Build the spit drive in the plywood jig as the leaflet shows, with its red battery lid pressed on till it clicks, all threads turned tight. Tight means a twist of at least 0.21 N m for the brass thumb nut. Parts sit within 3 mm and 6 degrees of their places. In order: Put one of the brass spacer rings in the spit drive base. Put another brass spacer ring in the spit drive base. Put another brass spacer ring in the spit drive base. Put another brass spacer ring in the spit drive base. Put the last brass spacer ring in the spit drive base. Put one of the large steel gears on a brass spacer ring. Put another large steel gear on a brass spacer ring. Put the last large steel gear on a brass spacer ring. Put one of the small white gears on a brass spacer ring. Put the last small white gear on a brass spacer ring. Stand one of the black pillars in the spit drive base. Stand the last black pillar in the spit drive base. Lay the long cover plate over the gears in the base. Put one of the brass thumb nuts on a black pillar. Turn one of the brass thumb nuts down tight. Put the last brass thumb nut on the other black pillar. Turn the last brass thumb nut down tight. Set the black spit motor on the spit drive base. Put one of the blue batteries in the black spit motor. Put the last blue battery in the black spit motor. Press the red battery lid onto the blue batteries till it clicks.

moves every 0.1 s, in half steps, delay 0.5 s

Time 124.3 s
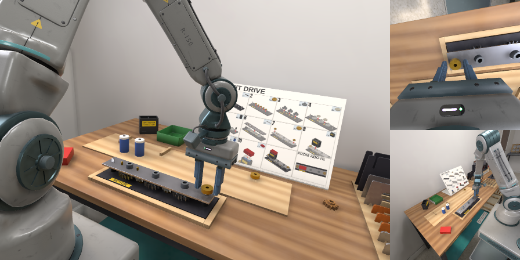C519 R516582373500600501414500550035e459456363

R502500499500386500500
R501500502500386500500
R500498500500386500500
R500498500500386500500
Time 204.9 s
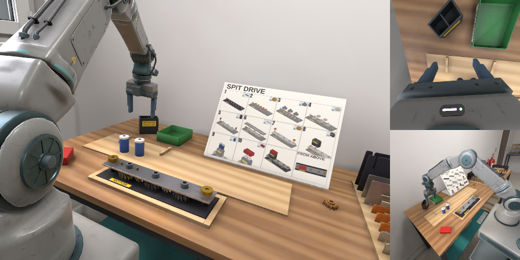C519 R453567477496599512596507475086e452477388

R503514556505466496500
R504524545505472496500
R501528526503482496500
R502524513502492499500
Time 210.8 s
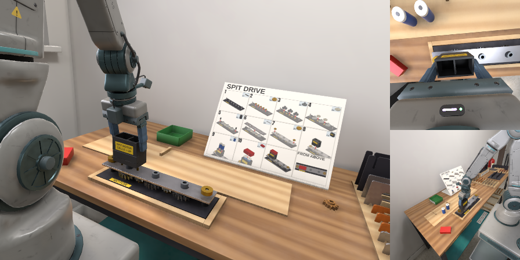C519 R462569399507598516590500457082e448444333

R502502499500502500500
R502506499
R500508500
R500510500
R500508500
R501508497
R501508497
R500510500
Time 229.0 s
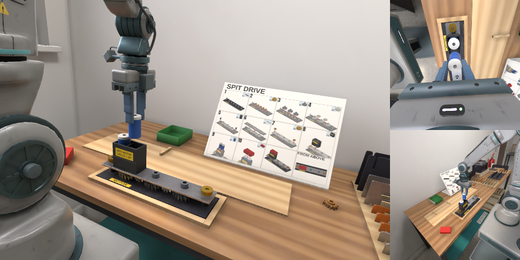C519 R466551397500600500544500590032e448443326

hold
hold
hold
R502502499
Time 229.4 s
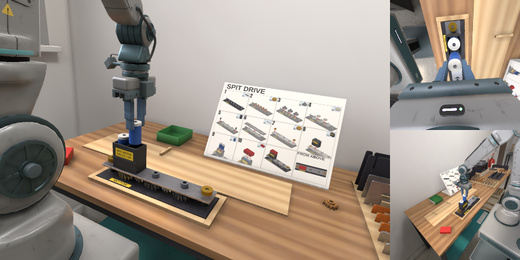C519 R466554397500600500544500590032e449443327

R500506500
R500508500
R499510498
R499510498
R500512500
R500510500
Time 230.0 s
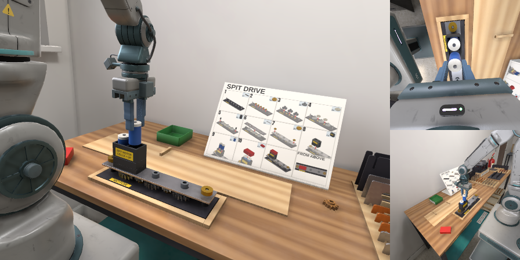C519 R466554397500600500544500590032e449443327

R500510500
R500510500
R500512500
R500512500
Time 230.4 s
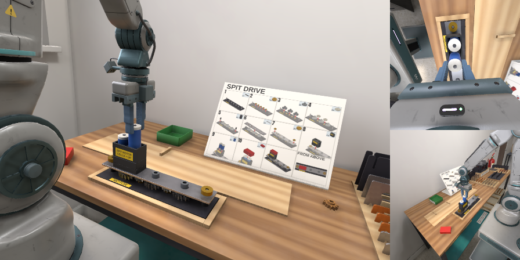C519 R466556397500600500544500590032e450443329

R500510500
R500510500
R500510500
R500512500
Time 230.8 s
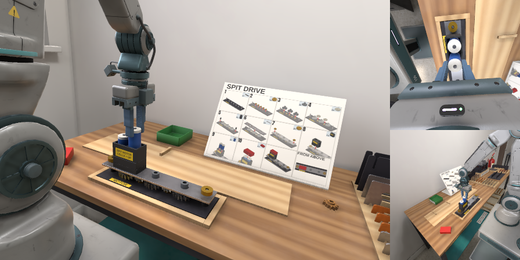C519 R466559397500600500544500590032e450444330

R502510499
R502510499
R500510500
R500512500
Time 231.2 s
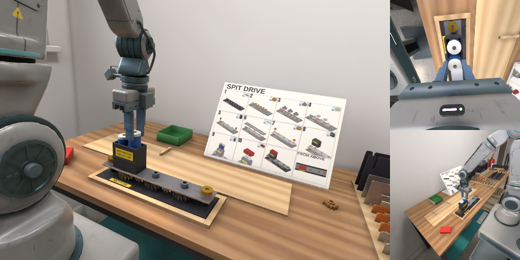C519 R466561397500600500544500590032e451444332

R500512500
R499508498
hold
hold
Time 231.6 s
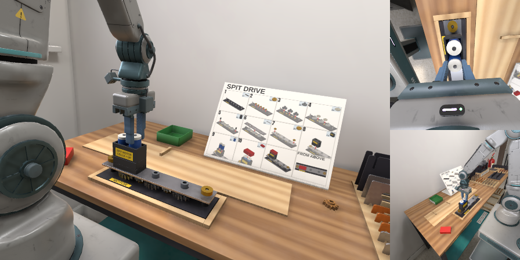C519 R466564397500600500544500590032e452444334

hold
R500502500500500500510
R500502500500500500509
hold
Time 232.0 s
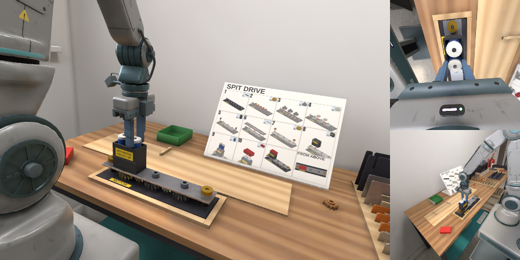C519 R466566397500600500544500590032e452445335

hold
hold
hold
R500484500
R496466502500502500500
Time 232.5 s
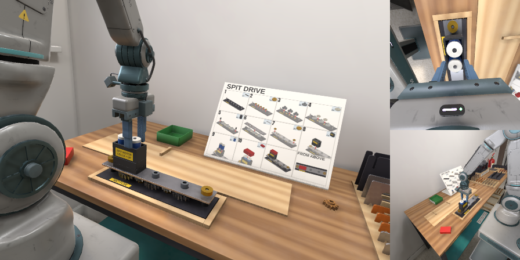C519 R466566397500600500544500590041e452445335

R482440509500508500500
R461428516500514500504
R435442527500524500500
R414466534500534500505
R402488540500540500500
R400498541501540502503
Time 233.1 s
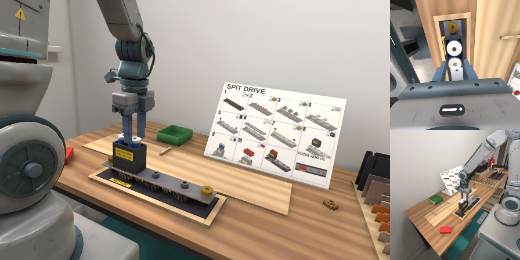C519 R466562397500600500545500589041e451444333

R399500539501538502500
R402502540501538502503
R400504541501540502500
R401510538501540502503
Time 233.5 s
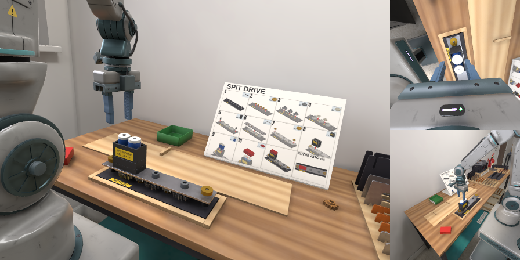C519 R452551402501600500560500580047e448443329

R401520538501538502500
R404536537501538502500
R414558534500534500500
R428576530500530500503
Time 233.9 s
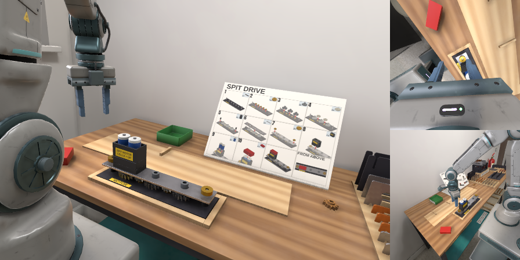C519 R432551411501600500579499561053e446445336

R446592521501522502500
R463600515501514502500
R481592507501508502500
R491576504
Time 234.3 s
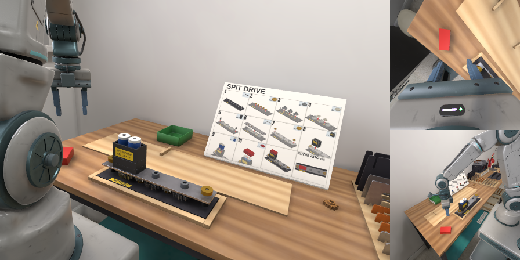C519 R412557418500600500593500537056e442448348

R500552500
R502532499
R500514500
R500508500
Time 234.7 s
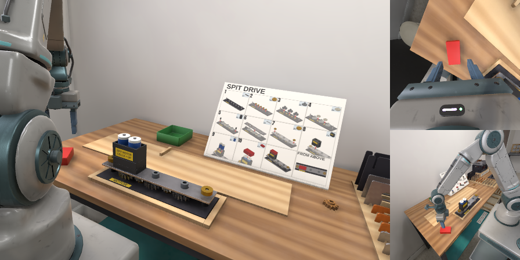C519 R402575422500600499597500524059e435456364

hold
hold
hold
R501506497
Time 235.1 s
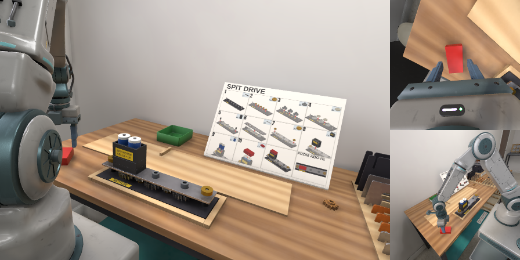C519 R402585423500600500597500523059e433461371

R502514495
R502528495
R501536497
R500534500
R500524500
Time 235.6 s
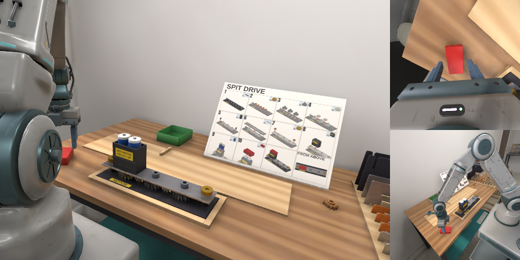C519 R402586423500600500597500523059e433462371

R500512500
hold
hold
R500498500500500500474
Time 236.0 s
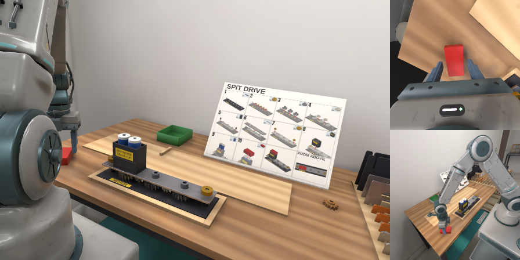C519 R402590422500600500597500523059e432464373

hold
hold
hold
hold
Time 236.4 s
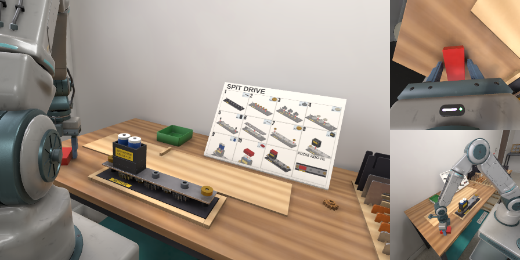C519 R402594422500600500597500523059e431466375

hold
R500484500
R502462499
R502428499
R504402498500498500500
R512386497500496500500
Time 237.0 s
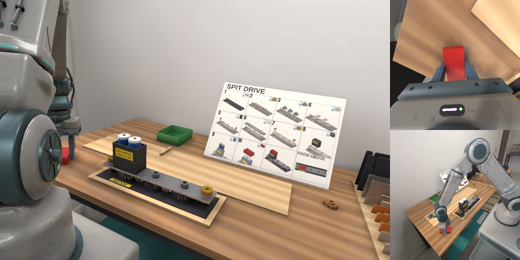C519 R402594422500600500597500523043e431466375

R523386491500490500500
R541392485500482500500
R558404477499476498500
R578424469499468498500
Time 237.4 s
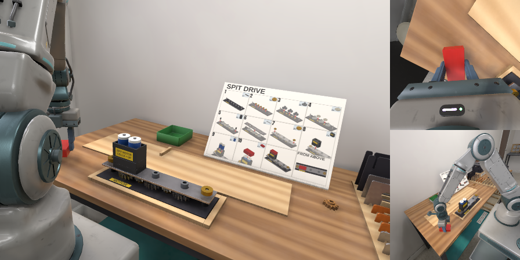C519 R402584422500600500597500524043e432462371

R590444466497462499500
R598464464497460499500
R599478462499460498500
R598492460500458500500
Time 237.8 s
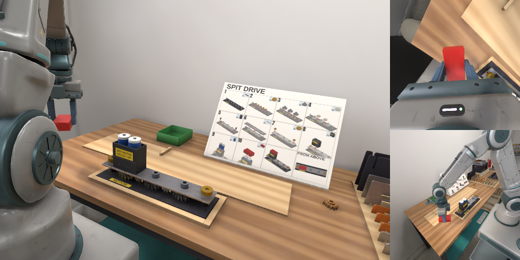C519 R408562420500600501595500532043e439452357

R597498462500458500500
R598500464499458498500
R597500462499460498500
R595502461499460498500
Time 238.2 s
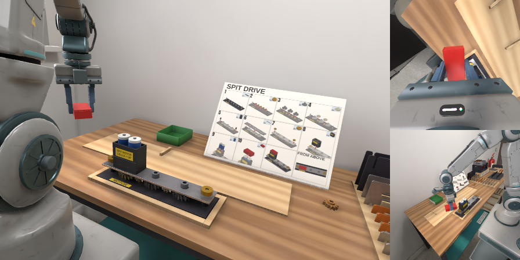C519 R426551413500600500583500555043e445446342

R589508464499462498500
R566522475499472498500
R538534486500484500500
R515532495
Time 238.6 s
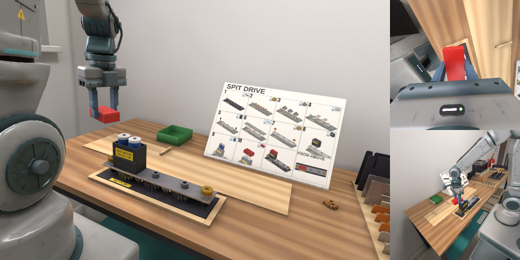C519 R445551405500600500564500577043e447444332

R504520498
R500510500
hold
R500502500500498500500
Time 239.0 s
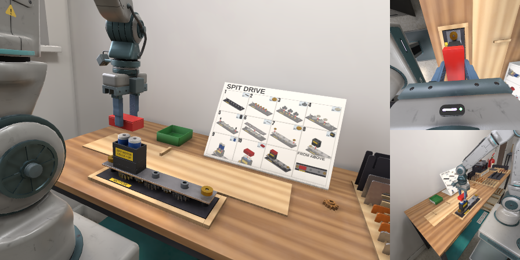C519 R460553399500600500546500589043e448443328

hold
hold
hold
hold
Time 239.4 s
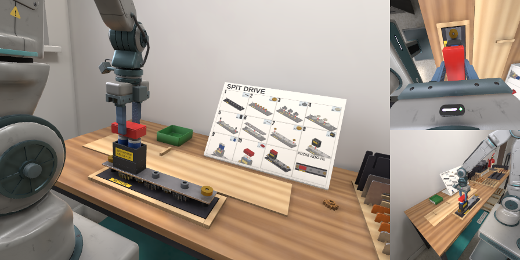C519 R462557399500600500544500590043e450444330

R500502500
R500504500500502500500
R500506500
R500508500
R500510500
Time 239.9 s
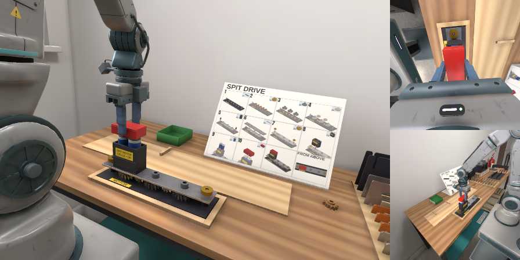C519 R462558399500600500544500590043e450444331

R500512500
R500510500
R502510499
R502510499
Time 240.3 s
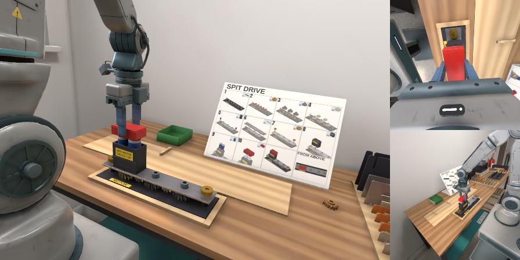C519 R462558399500600500544500590043e450444331

R500512500
R500510500
R499510498
R500510500
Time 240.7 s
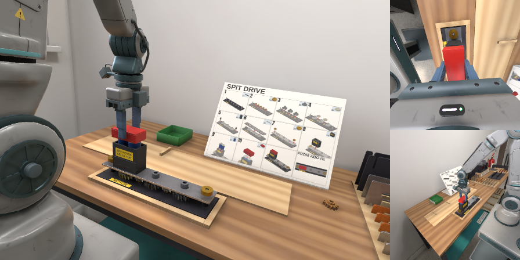C519 R462561399500600500544500590043e451444333

R500510500
R500510500
R499510498
R499512498
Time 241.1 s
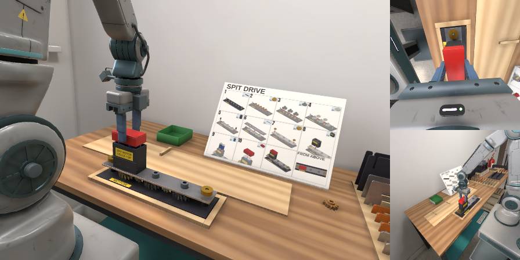C519 R462563399500600500544500590043e451445334

hold
hold
hold
R499504498
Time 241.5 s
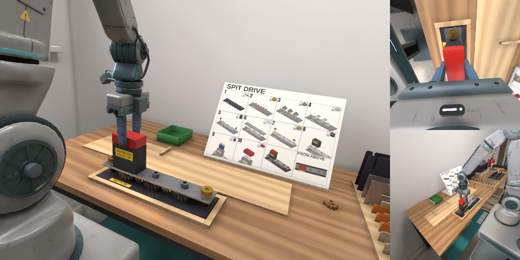C519 R462564399500600500544500590043e452445335

R499498498
hold
hold
hold
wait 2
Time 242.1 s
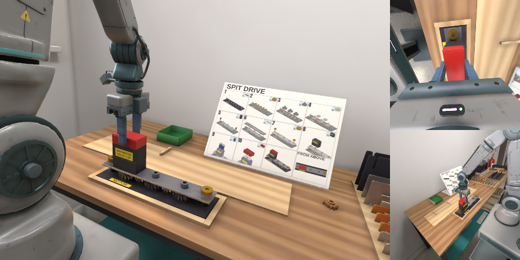C519 R462565399500600500544500590043e452445336

hold
R500500500500500500510
R500500500500500500508
hold
R500500500
hold
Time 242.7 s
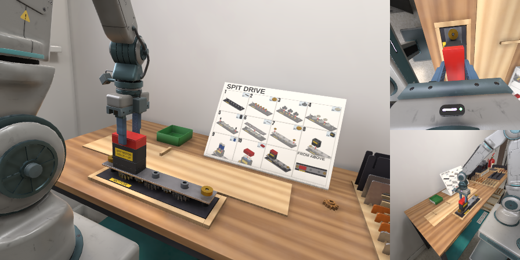C519 R462565399500600501544500590043e452445335

hold
R500486500
R500468500
R500440500
R500420500
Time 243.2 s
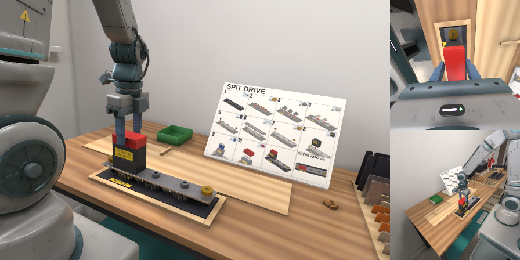C519 R462565399500600501544500590051e452445335

R500416500
R500426500
R500448500
R500468500
R502486499
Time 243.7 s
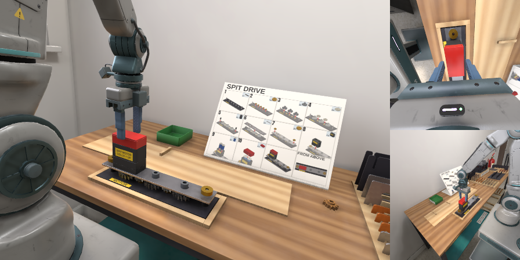C519 R462559399500600501544500590051e450444331

hold
hold
hold
hold
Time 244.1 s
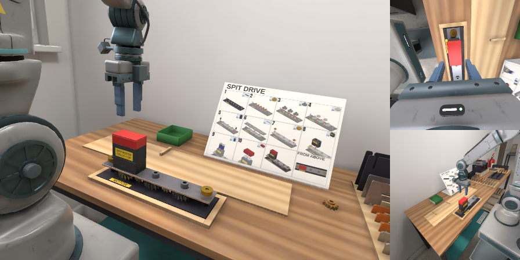C519 R462544399500600501544499590051e446443322

hold
hold
hold
hold
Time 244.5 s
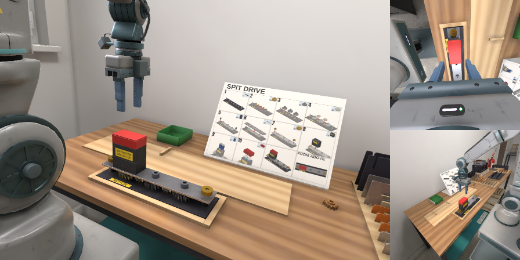C519 R462542399500600501544500590051e446443322

hold
hold
hold
hold
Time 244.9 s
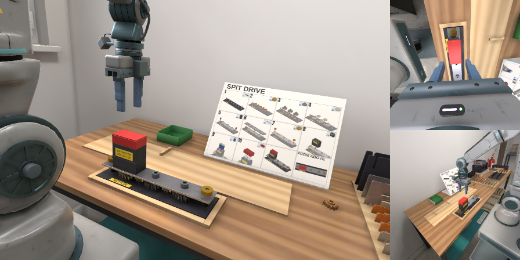C519 R462542399500600501544500590051e446443322

hold
hold
hold
hold
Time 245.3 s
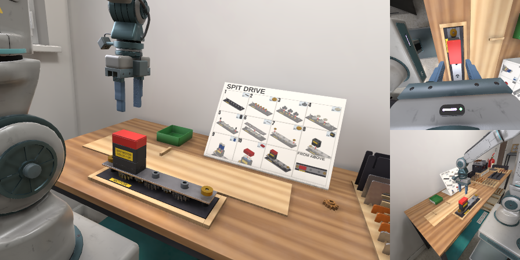C519 R462542399500600501544500590051e446443322

done
